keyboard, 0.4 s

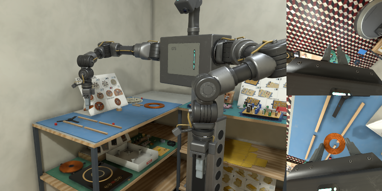R -354 354 1406, 0 100 1, -11 -1 99, 68. L 187 399 685, 0 100 0, 49 0 87, 20. Base. Camera 1312, 0 20 98, 100 1 0

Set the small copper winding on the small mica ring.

R> w1 x9 L> a1 B 0 0 -10.2
